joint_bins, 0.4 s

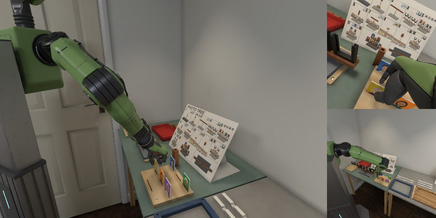R joints -52 62 103 -30 105, 248 -467 74, 6 18 -98, 72 -69 -9, 13, tips 15 27 124, 15 67 126, 7 44 74, -10 40 66. Torso joints 842. Base. Camera -398 -839 558, 86 43 -28, 44 -90 -3

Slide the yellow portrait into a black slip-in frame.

128 128 128 128 128 1 128 135 129 129 119 128 128 128 128 128 128 128 128 128 128 128
